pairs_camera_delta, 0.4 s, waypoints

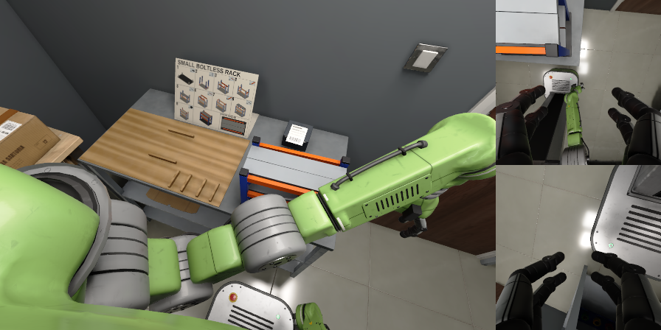R 250 661 892, 19 63 76, -98 9 17, 40, tips 18 -28 147, 18 28 147, -18 28 147, -18 -28 147. L 304 126 499, 0 60 80, 96 24 -17, 100, tips 18 58 147, 18 -58 147, -18 -57 147, -18 57 147. Base. Head 20 55. Camera 1626, 0 -57 -82

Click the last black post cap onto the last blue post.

done
